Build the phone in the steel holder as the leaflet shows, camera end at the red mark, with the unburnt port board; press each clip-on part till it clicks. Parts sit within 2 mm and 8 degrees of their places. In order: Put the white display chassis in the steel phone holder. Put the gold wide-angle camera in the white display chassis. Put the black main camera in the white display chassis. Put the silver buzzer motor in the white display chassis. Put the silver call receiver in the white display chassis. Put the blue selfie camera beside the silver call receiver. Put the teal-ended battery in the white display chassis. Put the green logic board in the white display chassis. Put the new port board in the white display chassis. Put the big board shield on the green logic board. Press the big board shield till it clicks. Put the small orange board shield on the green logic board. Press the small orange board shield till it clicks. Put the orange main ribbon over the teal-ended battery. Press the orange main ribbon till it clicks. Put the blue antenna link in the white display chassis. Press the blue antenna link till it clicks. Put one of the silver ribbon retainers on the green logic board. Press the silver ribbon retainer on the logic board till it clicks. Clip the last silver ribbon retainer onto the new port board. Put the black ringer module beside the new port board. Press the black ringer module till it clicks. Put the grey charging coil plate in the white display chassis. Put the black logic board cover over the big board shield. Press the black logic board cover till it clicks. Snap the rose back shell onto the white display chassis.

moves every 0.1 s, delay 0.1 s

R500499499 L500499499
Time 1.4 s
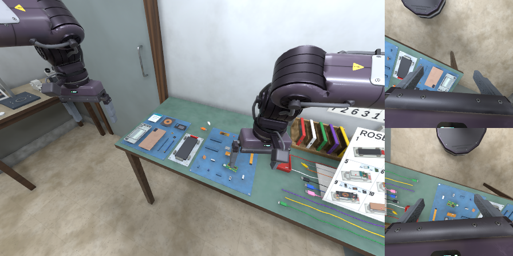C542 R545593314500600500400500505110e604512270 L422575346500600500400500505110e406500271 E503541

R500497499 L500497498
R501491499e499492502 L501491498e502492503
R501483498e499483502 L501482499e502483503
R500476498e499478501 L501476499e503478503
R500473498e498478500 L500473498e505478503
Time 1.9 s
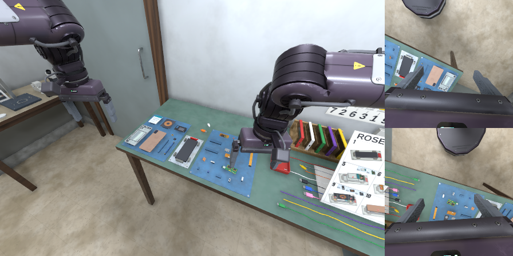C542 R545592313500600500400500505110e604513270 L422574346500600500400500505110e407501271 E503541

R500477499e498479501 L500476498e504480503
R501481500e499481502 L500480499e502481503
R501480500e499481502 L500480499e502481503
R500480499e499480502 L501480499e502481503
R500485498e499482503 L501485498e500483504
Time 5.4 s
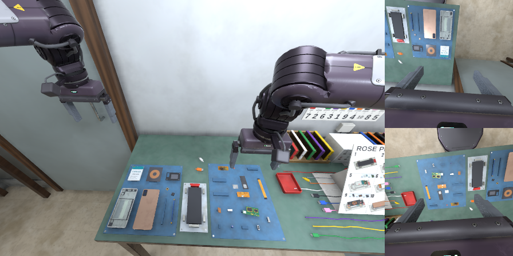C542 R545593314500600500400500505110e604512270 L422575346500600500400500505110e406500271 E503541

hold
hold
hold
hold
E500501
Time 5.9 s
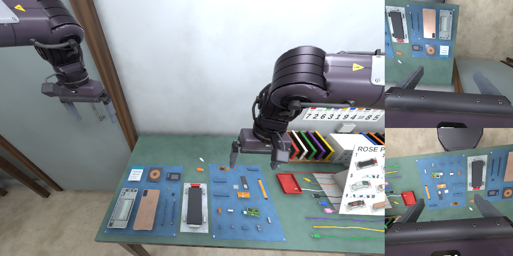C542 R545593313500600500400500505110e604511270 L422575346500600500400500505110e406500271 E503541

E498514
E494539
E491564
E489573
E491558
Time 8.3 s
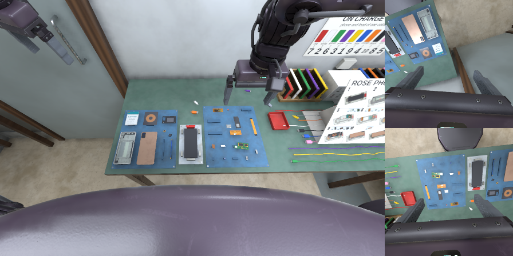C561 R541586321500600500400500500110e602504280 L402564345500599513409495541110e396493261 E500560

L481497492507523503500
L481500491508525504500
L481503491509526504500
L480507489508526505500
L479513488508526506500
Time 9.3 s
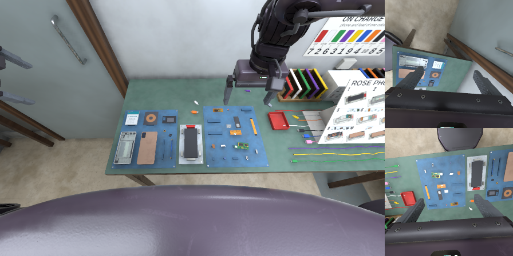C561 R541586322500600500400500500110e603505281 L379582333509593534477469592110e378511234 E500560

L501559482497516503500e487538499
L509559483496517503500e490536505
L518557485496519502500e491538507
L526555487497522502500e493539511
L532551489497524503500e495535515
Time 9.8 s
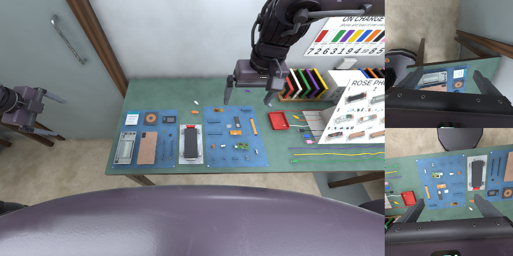C561 R541586322500600500400500500110e603505281 L381611325515595526506473596110e371531233 E500560

L535546490497525504500e498531520
L538542492498526504500
L538537492498527504500e501528522
L537532492498527504500e503524524
L535526494499527505500e504518525
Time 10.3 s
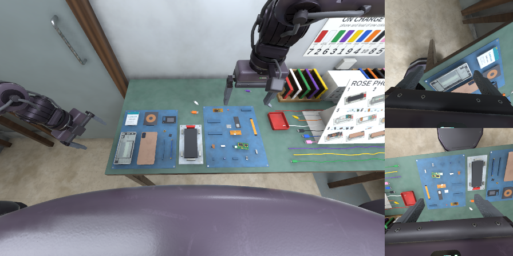C561 R541586322500600500400500500110e602505281 L402639320518598511557480579110e370548242 E500560

L532523494500527505500e505513525
L528519494500526505500e506510525
L524516494500524506500e507509524
L520514494500523506500e507506523
L517511495500521505500e507504521
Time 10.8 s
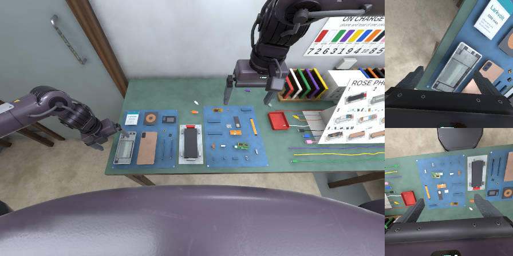C561 R541586322500600500400500500110e602505281 L417650317512599503590488542110e373555255 E500560

L513508496500519505500e507503519
L510507496500517505500e507503517
L508505497500515505500e506502515
L506503497500512504500e505499513
L505502498500509503500
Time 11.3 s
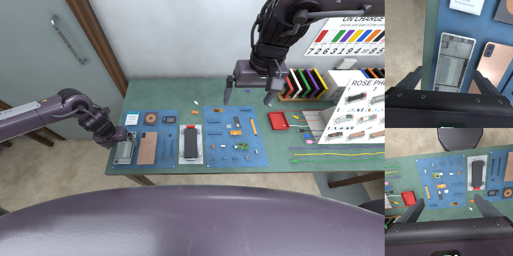C561 R541586321500600500400500500110e602504281 L423655316503600500600497509110e376556264 E500560

L503501499500507502500
L502501499500504501500
hold
hold
L500499499
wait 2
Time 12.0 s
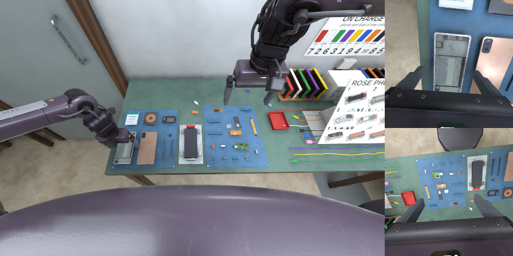C561 R541586321500600500400500500110e602504281 L424655315500600500600500501110e377556267 E500560

hold
hold
L501498498
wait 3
L501502500500500500471
L501504500
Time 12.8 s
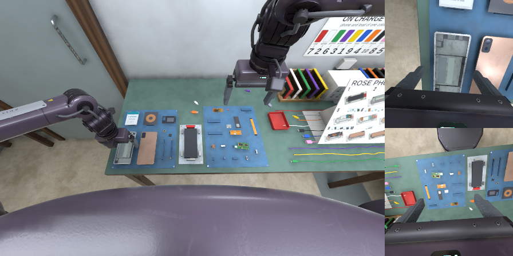C561 R541586321500600500400500500110e602504281 L424655315500600500600500501110e377556267 E500560

L502505500
L502505500
L501508499
L500510499
L500509499
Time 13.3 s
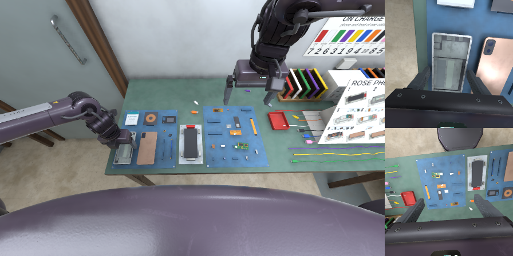C561 R541586321500600500400500500110e602504281 L424659316500600500600500501081e378557268 E500560

L501507499
L501504499
L501502499500500500482
L500502499500500500500
hold
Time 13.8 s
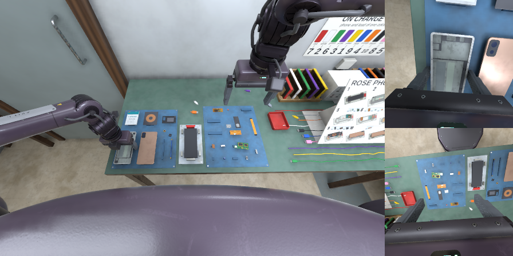C561 R541586322500600500400500500110e602504281 L424662316500600500600500501081e378558269 E500560

hold
hold
hold
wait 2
R501503502500498500460 L501497498
R502507506500496500460e495497502 L503492499
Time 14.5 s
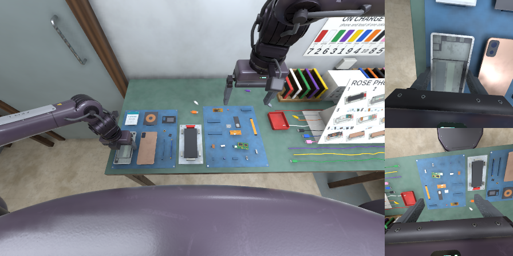C561 R541586322500600500400500500110e602504281 L424662316500600500600500501073e378558269 E500560

R503515511500494500460e492495504 L511485501
R504522516500493500500e491501510 L522482501
R505529522501492500500e492511516 L536486502
R506534525501492500460e493518520 L548491503
R507536526500492500460e492519520 L553494504
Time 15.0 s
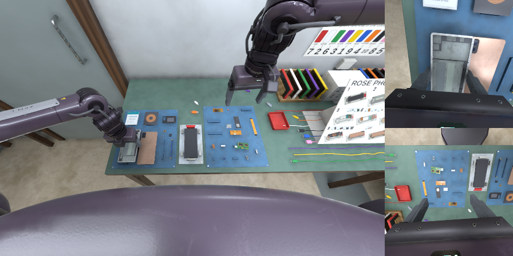C561 R543596330500600500401500488085e599506285 L434655317500600500600500501073e381558274 E500560

R507536526500492500460e489517519 L554495504e532502539
R506536525501492500462e490521519 L552497503e536496540
R505536525501492501500e492528520 L552497503e539493539
R505538525501492501500e491531519 L552499503e543496534
R505539525501492500500e487529518 L552500504e546495531
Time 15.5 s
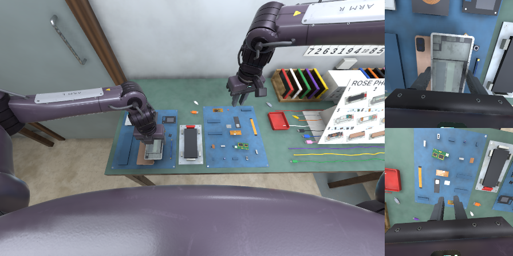C561 R545614342500600499403500475020e594517295 L460654318500600500600500501073e399558293 E500560

R505539525501492500500e485532517 L552501503e548498526
R505539525501491500500e483532516 L551502503e547504520
R505539526501492500500e481533515 L547503503
R504539526501492500500e478535514 L539503502
R503536522501493500500 L527503501
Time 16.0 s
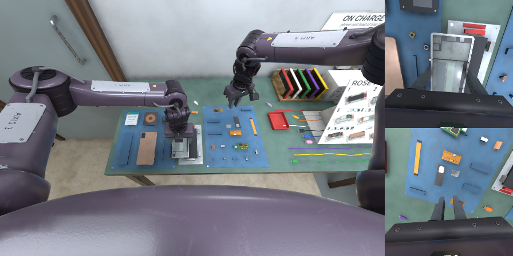C561 R548639359500600500409500458018e586534304 L490655321500600500600500501073e424559306 E500560

R502531519501494500500 L516502500
R501521513501495500500e481523507 L506502499
R500513507e487519504 L501502499
R500507502e492512502 L499501499
R500504499
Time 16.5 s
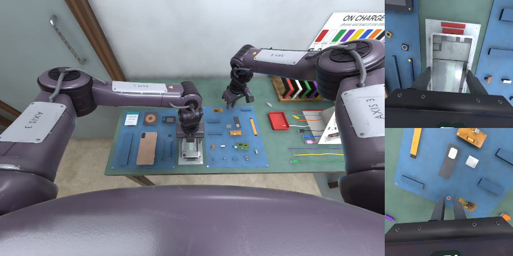C561 R550654368500600500414500449018e577547307 L499657321500600500600500501073e432561307 E500560

R500501499
hold
hold
hold
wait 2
R499498497 L498499499
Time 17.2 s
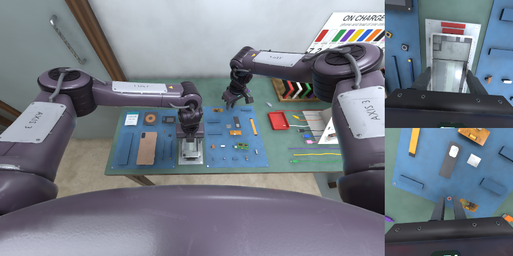C561 R550655369500600500414500449018e576548308 L499657321500600500600500501073e432561307 E500560

R499497497
hold
hold
hold
L501503499
L501507500
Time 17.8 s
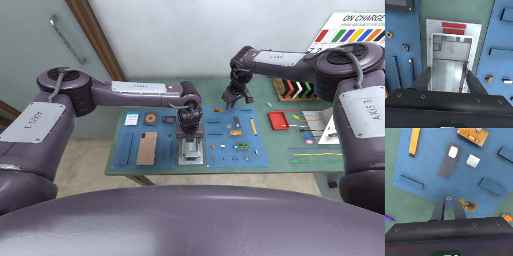C561 R550655368500600500414500449018e577548307 L498657321500600500600500501073e431561307 E500560

L501508500
L500506499
L500505499
L499505499
L499508499
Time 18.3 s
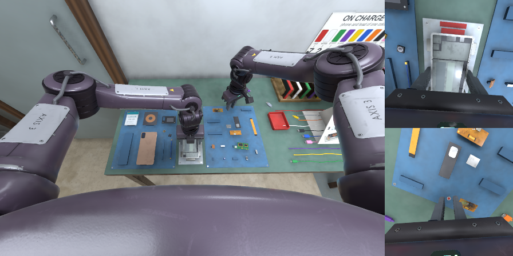C561 R550655368500600500414500449018e577548308 L499660322500600500600500501073e433563307 E500560

R500500499 L499511499
hold
hold
L499506499
L499502499
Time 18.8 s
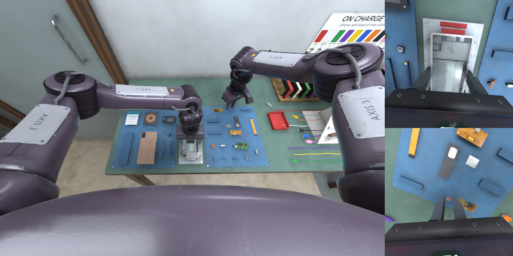C561 R550655369500600500414500450018e576548309 L499661323500600500600500501073e433563308 E500560

L499501499
hold
hold
hold
L500499499500500500500
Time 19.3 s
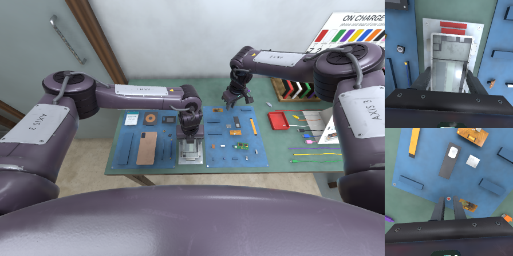C561 R550655368500600500414500449018e577548308 L499660322500600500600500501073e432563307 E500560

hold
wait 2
L499499499500500500510
L499499499500500500504
hold
hold
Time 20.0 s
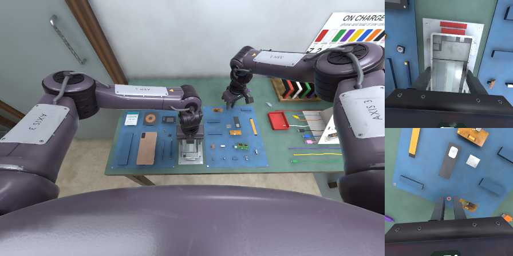C561 R550655368500600500414500449018e577548307 L499660321500600500600500501073e432563307 E500560

hold
hold
L500500499
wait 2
L499496499
L499491499500500500460
L498485500500498500460
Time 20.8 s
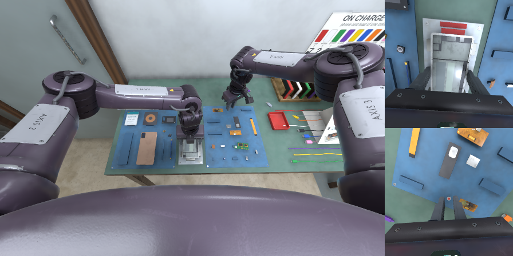C561 R550655368500600500414500449018e577548307 L499660321500600500600500501077e432562307 E500560

L496483501500495500460e498485503
L487487505500486500500e493484502
L478492509500477500460
L470496513500471500460
L464498516500469500500
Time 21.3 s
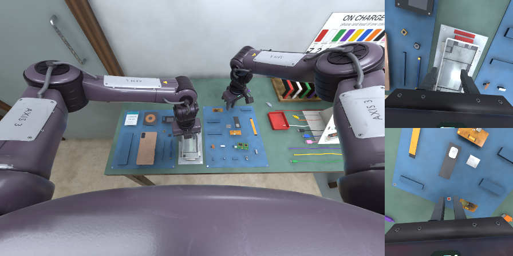C561 R550655368500600500414500449018e576548308 L493653324500600500598500522044e427557307 E500560

L462499517500469500500
L463500517500469500500
L467502515500472500500
L472503513500476500500
L480503509500483500500
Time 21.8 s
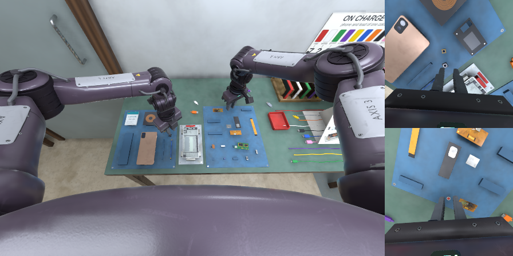C561 R550655368500600500414500449018e577548307 L475653334500600500570500572018e413558302 E500560

L488502505500490500500
L495502502
L499502500
hold
L500500498
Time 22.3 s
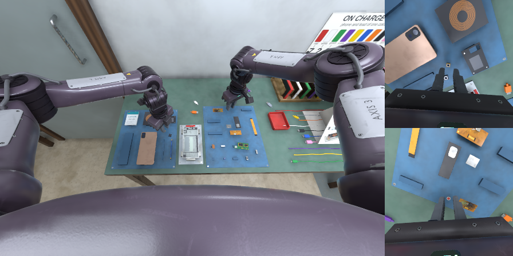C561 R550655368500600500414500449018e577548307 L468655337500600500556500583018e410559300 E500560

hold
hold
L499504498
L499508498
L499510498500499500500
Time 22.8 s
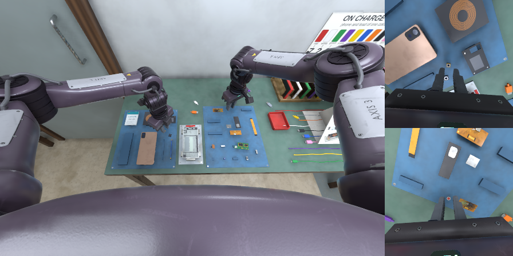C561 R550655368500600500414500449018e577548307 L468656337500600500556500583018e410560300 E500560

L500509499
L500507499
L500505499
L500503499
hold
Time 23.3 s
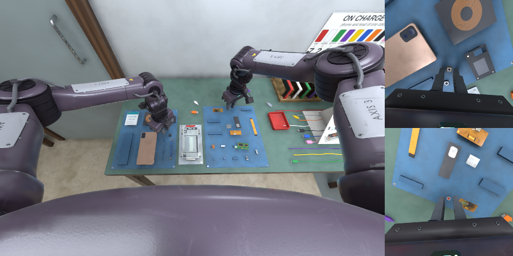C561 R550655368500600500414500449018e577548307 L468660336500600499555500583018e411562300 E500560

L500499499501500500500
L500499499501500500482
hold
hold
hold
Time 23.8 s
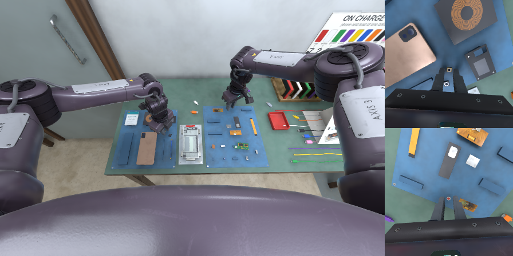C561 R550655368500600500414500449018e577548307 L468661336500600500555500583018e411562300 E500560

hold
hold
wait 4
L501499499
hold
hold
